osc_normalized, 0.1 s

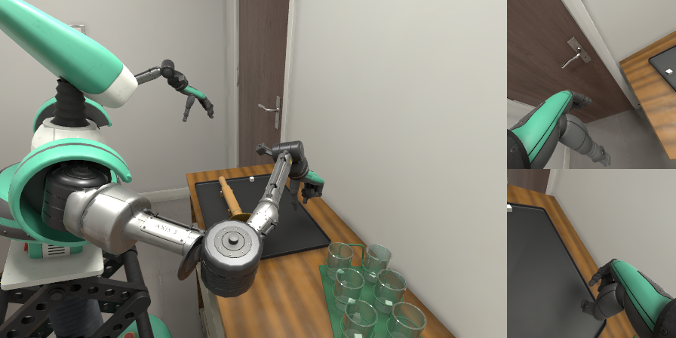R 611 -169 907, 0 -1 -100, 94 33 0, 17, tips 15 24 124, 15 69 126, 7 43 74, -10 40 66, -21 39 60. L 504 416 1022, 0 0 -100, -100 -7 0, 96, tips 15 12 123, 21 -104 125, 4 -107 126, -13 -107 122, -28 -103 103. Base. Camera 117 -775 1387, 43 79 -44, 88 -47 2

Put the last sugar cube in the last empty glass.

[0.001, 0.150, -0.018, 0.004, -0.004, -0.037, 0.66, 0.000, 0.000, 0.000, 0.000, 0.000, 0.000, 0.000, 0.000, 0.000, 0.000, 0.000, 0.000, 0.000, 0.000, 0.000, 0.000, 0.000, 0.000, 0.000, 0.000, 0.000, -1.00, 0.000, 0.000, 0.000, 0.000, 0.000, 0.000, 0.000, 0.000, 0.000, 0.000, 0.000, 0.000, 0.000, 0.000, 0.000, 0.000, 0.000, 0.000]
